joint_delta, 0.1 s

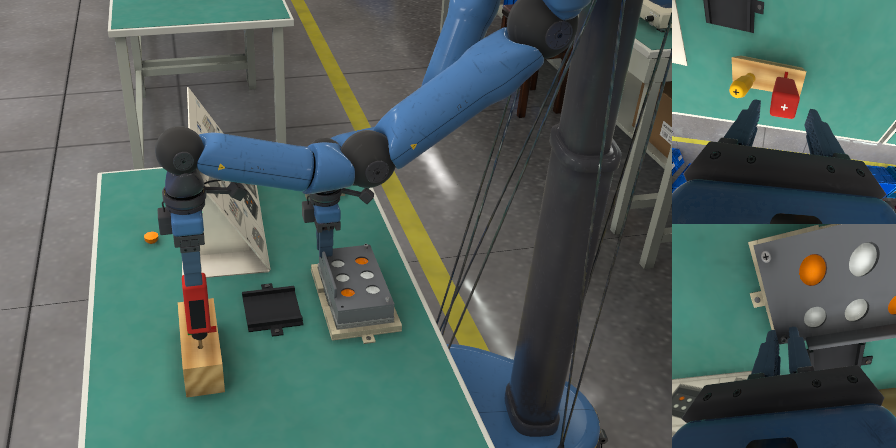R joints -40 17 82 0 -99 31, 435 79 75, 0 0 -100, -16 99 0, 17. L joints 15 50 59 0 -108 -6, 672 377 255, 0 0 -100, -16 99 0, 64. Torso joints 756. Base. Camera 486 1501 1089, -4 -83 -56, -100 5 1

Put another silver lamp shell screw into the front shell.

R500501504500495500506 B500500500
